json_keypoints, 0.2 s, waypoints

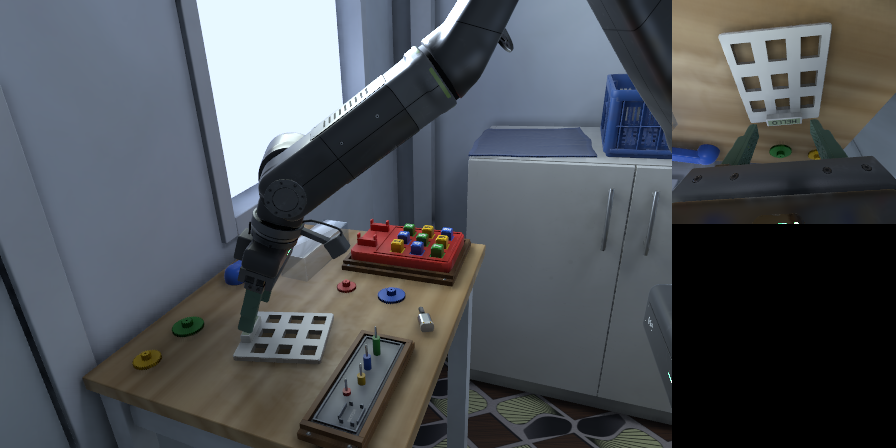R 717 137 52, 35 7 -93, -19 98 0, 68. Camera 372 647 430, 35 -85 -39, -94 -34 -8
{"arm": {"points": [674.8, 128.8, 164.1, 724.9, 93.8, 51.8, 708.5, 180.5, 52.1]}}

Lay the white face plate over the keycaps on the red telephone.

{"arm": {"points": [682.8, 130.2, 141.7, 733.0, 95.1, 29.4, 716.5, 181.9, 29.7]}}
